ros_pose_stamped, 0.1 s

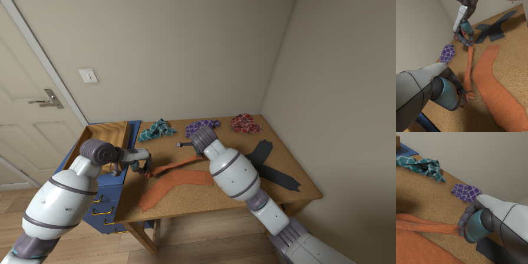R 685 -70 891, -1 0 -100, 99 -15 -1, 0, tips 22 53 151, 29 72 153, 6 70 153. L 609 207 890, -1 1 -100, -70 71 1, 0, tips 21 -52 152, 29 -71 155, 6 -68 153. Base. Head -6 41. Camera 167 -8 1505, 75 -8 -66, -10 -99 0
right_pose: {position: {x: 0.6849, y: -0.0700, z: 0.8909}, orientation: {x: -0.758, y: -0.652, z: 0.005, w: 0.002}}
right_gripper: {position: 0.0000}
right_thumb: {thumb_x: 0.0223, thumb_y: 0.0533, thumb_z: 0.1507}
right_index: {index_x: 0.0291, index_y: 0.0722, index_z: 0.1534}
right_middle: {middle_x: 0.0063, middle_y: 0.0703, middle_z: 0.1526}
left_pose: {position: {x: 0.6087, y: 0.2073, z: 0.8902}, orientation: {x: 0.379, y: -0.926, z: -0.006, w: 0.000}}
left_gripper: {position: 0.0000}
left_thumb: {thumb_x: 0.0215, thumb_y: -0.0521, thumb_z: 0.1517}
left_index: {index_x: 0.0291, index_y: -0.0710, index_z: 0.1547}
left_middle: {middle_x: 0.0062, middle_y: -0.0676, middle_z: 0.1525}
base: {forward: 0.0000, left: 0.0000, turn_left: 0.000}
head: {pan: -0.101, tilt: 0.720}

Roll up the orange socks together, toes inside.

right_pose: {position: {x: 0.6733, y: -0.0739, z: 0.8763}, orientation: {x: -0.758, y: -0.652, z: 0.005, w: 0.002}}
right_thumb: {thumb_x: 0.0238, thumb_y: 0.0702, thumb_z: 0.1436}
right_index: {index_x: 0.0289, index_y: 0.0588, index_z: 0.1484}
right_middle: {middle_x: 0.0066, middle_y: 0.0657, middle_z: 0.1506}
left_pose: {position: {x: 0.6001, y: 0.2017, z: 0.8745}, orientation: {x: 0.379, y: -0.926, z: -0.006, w: 0.000}}
left_thumb: {thumb_x: 0.0238, thumb_y: -0.0723, thumb_z: 0.1434}
left_index: {index_x: 0.0288, index_y: -0.0531, index_z: 0.1477}
left_middle: {middle_x: 0.0066, middle_y: -0.0629, middle_z: 0.1504}
base: {forward: 0.0000, left: 0.0002, turn_left: 0.000}
